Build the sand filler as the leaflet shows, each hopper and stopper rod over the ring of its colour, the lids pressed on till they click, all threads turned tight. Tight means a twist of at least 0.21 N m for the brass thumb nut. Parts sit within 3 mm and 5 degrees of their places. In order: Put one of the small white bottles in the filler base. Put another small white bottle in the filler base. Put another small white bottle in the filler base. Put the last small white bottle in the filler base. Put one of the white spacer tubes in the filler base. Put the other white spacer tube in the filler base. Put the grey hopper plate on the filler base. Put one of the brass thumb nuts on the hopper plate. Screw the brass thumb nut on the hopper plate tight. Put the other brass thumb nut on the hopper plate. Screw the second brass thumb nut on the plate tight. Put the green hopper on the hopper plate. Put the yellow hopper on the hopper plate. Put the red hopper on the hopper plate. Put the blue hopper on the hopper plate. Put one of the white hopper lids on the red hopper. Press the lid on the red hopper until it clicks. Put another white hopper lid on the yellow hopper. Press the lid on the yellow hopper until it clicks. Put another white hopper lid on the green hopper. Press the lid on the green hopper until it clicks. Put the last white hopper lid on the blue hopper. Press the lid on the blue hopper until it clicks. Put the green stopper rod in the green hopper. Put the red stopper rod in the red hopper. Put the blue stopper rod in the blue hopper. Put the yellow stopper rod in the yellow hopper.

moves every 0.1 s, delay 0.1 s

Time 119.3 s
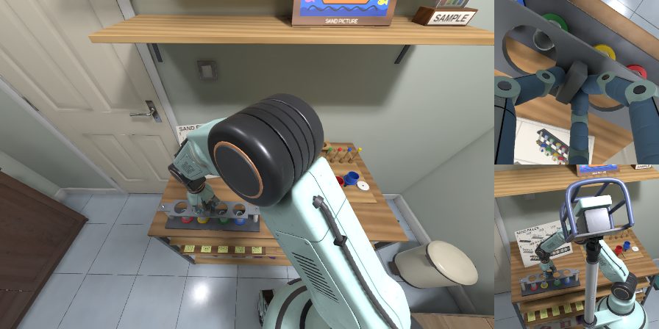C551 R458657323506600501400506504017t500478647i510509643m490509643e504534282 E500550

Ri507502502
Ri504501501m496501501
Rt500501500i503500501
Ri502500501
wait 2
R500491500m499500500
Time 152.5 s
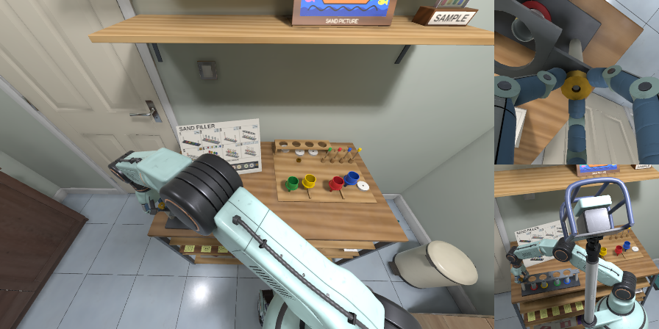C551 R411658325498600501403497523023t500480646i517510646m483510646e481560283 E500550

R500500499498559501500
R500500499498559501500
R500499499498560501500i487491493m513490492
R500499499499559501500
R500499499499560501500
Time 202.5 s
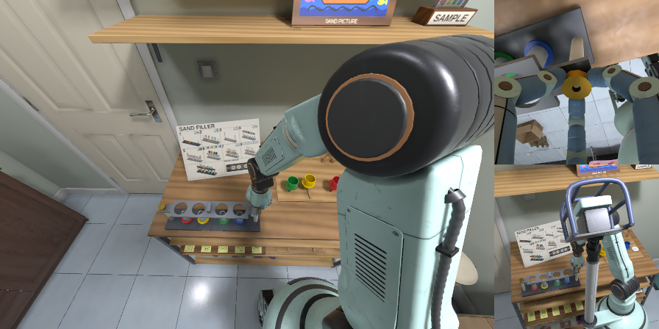C551 R508657321498600497564499423024t500480646i518510646m483510646e532521281 E500550

R500500500t500496499i503502499m497501499
hold
Rt500498500i502501500m498501500
Rt500498501i502501501m497501501
R500500500500496500500t500498501
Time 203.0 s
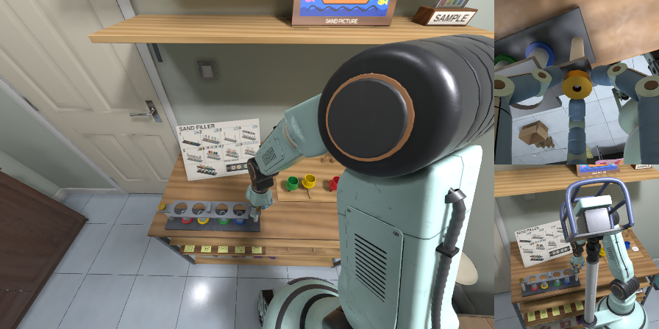C551 R508657321497600497563499422032t500476646i521512646m480512646e532521281 E500550

R500500500501475501500
R500500500501453501500
R500500500501443501500
R500500500501441502500
R500500500501440502500t500499500
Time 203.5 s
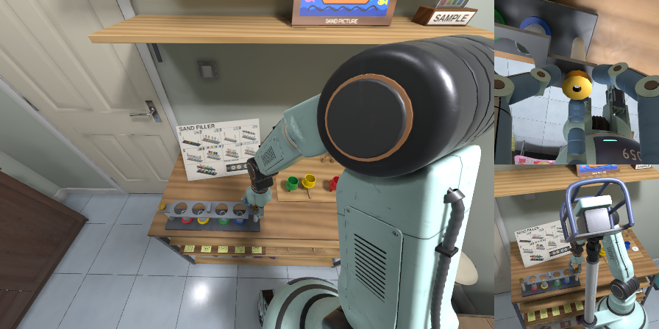C551 R508657321498600497598501480035t500474646i522513647m478513646e532521281 E500550

R500500500502440502500
R500500500502440502500m499501500
R500500500501440502500
R500500500501441502500
R500500500501440502500
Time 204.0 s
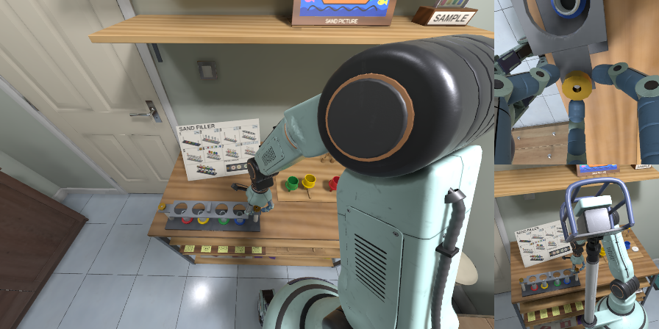C551 R508657321498600497561504579037t500473646i522513647m477513646e532521281 E500550

R500500500502441502500
R500500500502440502500
R500500500501440501500
R500500500501441501500
R500500500501440502500
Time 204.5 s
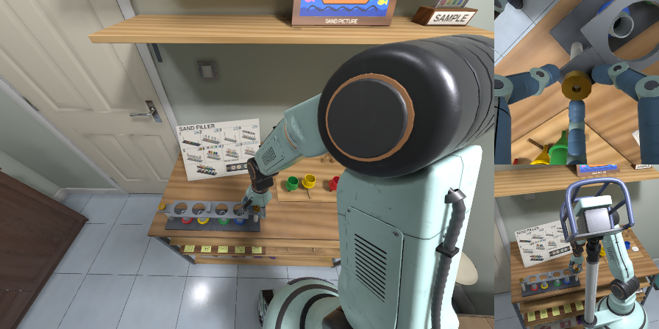C551 R508657321498600497456502590037t500473646i522513647m477514646e532521281 E500550

R500500500501441502500
R500500500502441502500
R500500500502441502500
R500500500502440502500
R500500500501441501500
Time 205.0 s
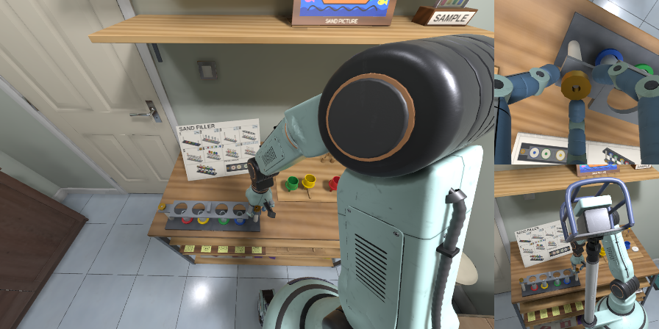C551 R508657321497600497400497500037t500473646i522513647m477514646e532521281 E500550

R500500500501440501500
R500500500502441502500
R500500500502440502500
R500500500502440502500
R500500500501440502500
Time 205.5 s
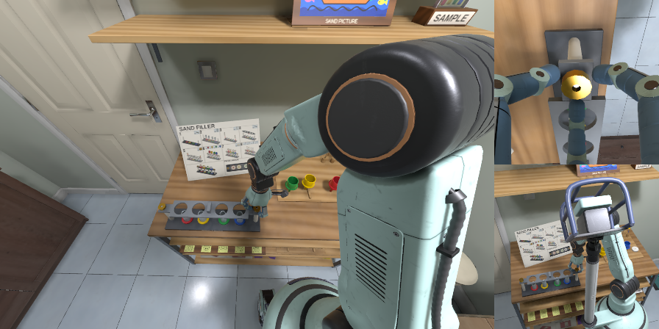C551 R508657321498600497457497410037t500473646i522513647m477514646e532521281 E500550

R500500500501445501500
R500500500501466501500
hold
hold
R500500500500500500500
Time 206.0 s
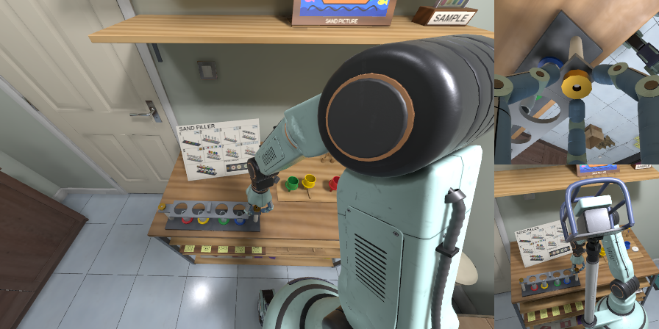C551 R508657321497600497519498402037t500473646i522513647m477514646e532521281 E500550

hold
Rt500505500i495497500m505497500
Rt500511500i491495500m510494500
Rt500509500i493496500m507495500
Rt500502499i495497498m504497498
R500501500t500506496i489494494m508495495
Rt500509494i486492491m512493492
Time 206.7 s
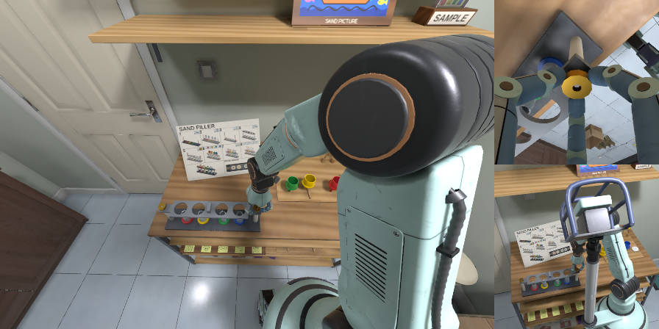C551 R508657321497600497519498402026t500479647i518511647m483510647e532521281 E500550

R500500500500504500500t500507496i489494494m508496495
R500500500500525499500i490494495
R499499500499547498500i490495495
R499499500498557499500i489495495m509495496
R500499500499559499500t500508497i487494494m510494495
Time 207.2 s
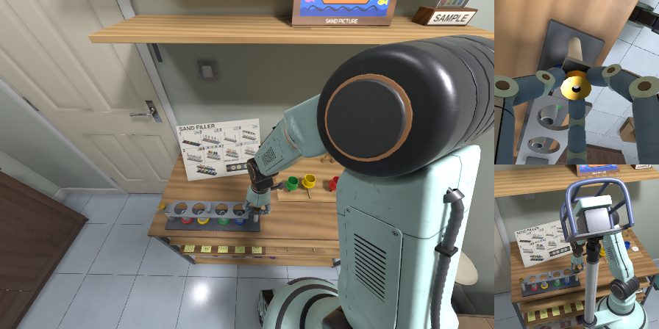C551 R508657321498600497473497404024t500479645i518509646m484510645e532521281 E500550

R500499500499559498500t500510496i485493492m511493494
R499499500498560498500i485493492m512492494
R500499501498559498500
R500499500498560498500
R500499500499559499500
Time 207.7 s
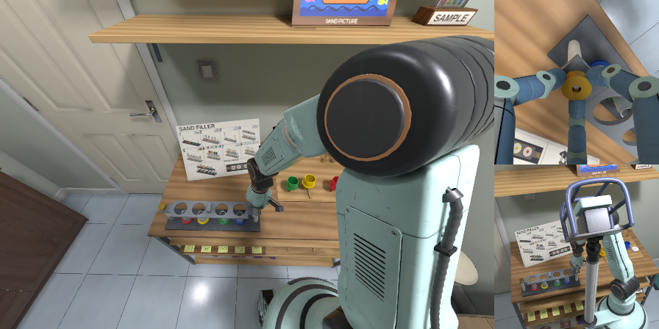C551 R508657321498600497402497482023t500480645i518509646m484510645e532521281 E500550

R500499500499560499500
R500499500498559498500
R500500500498559498500
R500500500498560498500
R500499500498559499500
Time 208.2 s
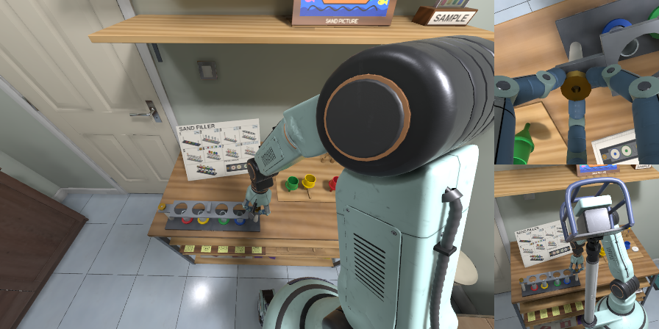C551 R508657321498600497441501581023t500480645i517509646m483510645e532521281 E500550

R500499500499559499500
R500499499499560498500
R500499499498560498500
R500500500498560499500
R500500500498560499500
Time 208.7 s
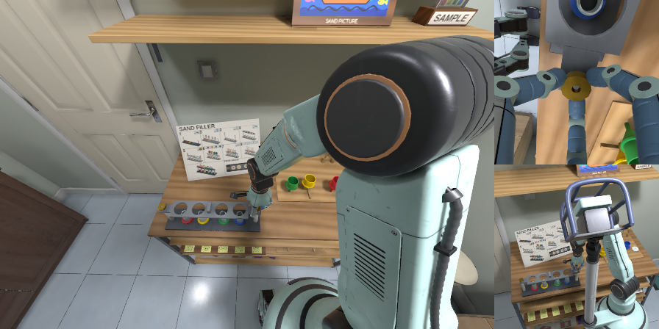C551 R508657321498600497546504589023t500480645i517509646m483510645e532521281 E500550

R500499499499559498500
R500499499499559498500i485494493m512492494
R499500499498560498500
R500500500498560499500
R500499500499559498500
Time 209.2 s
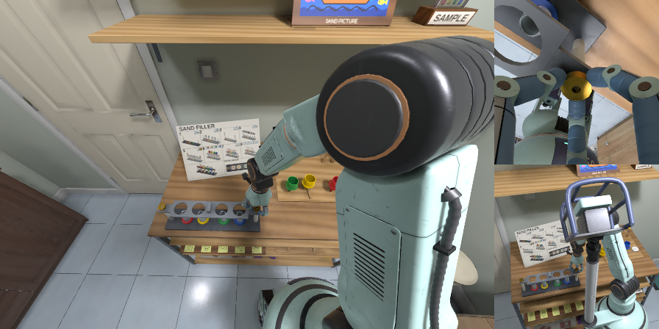C551 R508657321498600497600502497023t500480645i517509646m483510645e532521281 E500550

R499499499499559498500
R499500499499556499500t500507497i488495495m509494496
R499500500499536499500t500502499i496498498m503497498
R499499500t500499500i501500500m499500500
Rt500497500i502501500m497501500
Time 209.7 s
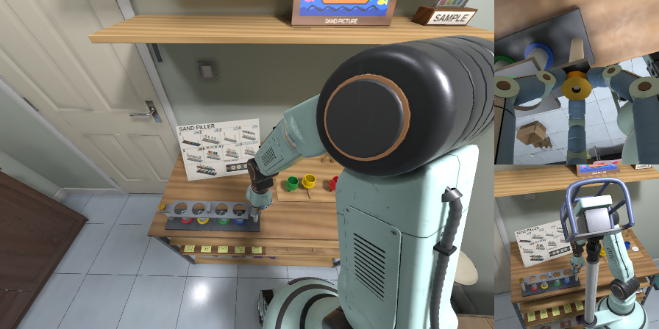C551 R508657321498600497563499422026t500479645i518510646m482511646e532521281 E500550

Rt500497500i502501500m497501500
hold
hold
hold
R500500500500496500500
R500500500500476501500
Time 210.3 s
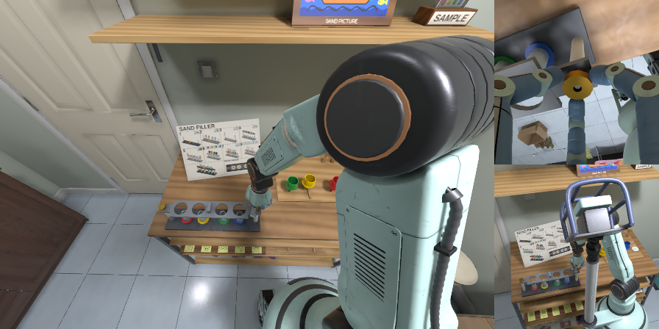C551 R508657321498600497564499423031t500476645i520511646m480512646e532521281 E500550

R500500500501454502500i501501500m499501500
R501500500502442502500t500498501i502502500m498501501
R501500500502440502500
R500500500501441502500t500498501
R500500500501441502500i501501500m499501500
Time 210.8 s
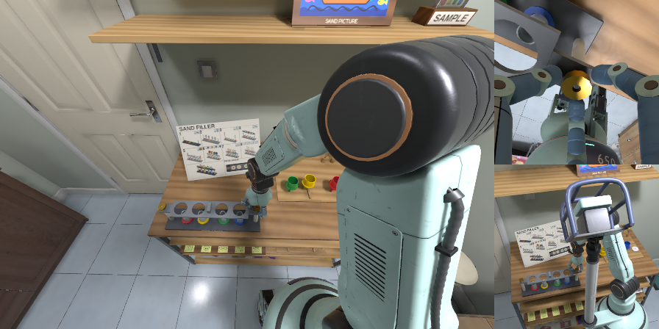C551 R509657321497600497600503502035t500475646i522513646m478513647e532521281 E500550

R500500500502440502500t500499500
R500500500502441502500
R500500500501441501500
R500500500501440501500
R499501500502440502500
